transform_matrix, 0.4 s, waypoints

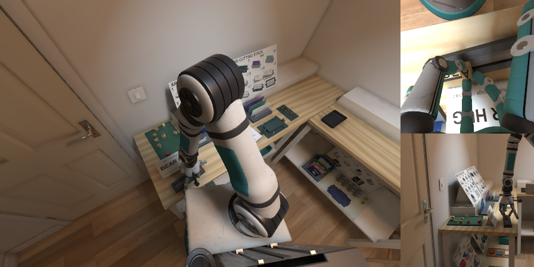R 312 190 872, 0 0 -100, 65 76 0, 21, tips 0 -19 147, 106 -34 136, 10 14 146, -12 15 147, -100 -33 139. Base. Camera 12 179 1703, 56 -8 -82, -13 -99 0
matrix: -0.761 0.648 0.001 0.312 0.648 0.761 0.002 0.190 0.001 0.003 -1.000 0.872; gripper: 0.021; thumb: 0.000 -0.019 0.147; index: 0.106 -0.034 0.136; middle: 0.010 0.014 0.146; ring: -0.012 0.015 0.147; little: -0.100 -0.033 0.139
base: 0.000 0.000 0.000

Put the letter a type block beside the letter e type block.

matrix: -0.744 0.668 0.001 0.314 0.668 0.744 0.001 0.188 0.000 0.001 -1.000 0.866; gripper: 0.006; thumb: 0.000 -0.016 0.146; middle: 0.009 0.013 0.145; ring: -0.009 0.011 0.145; little: -0.101 -0.033 0.138
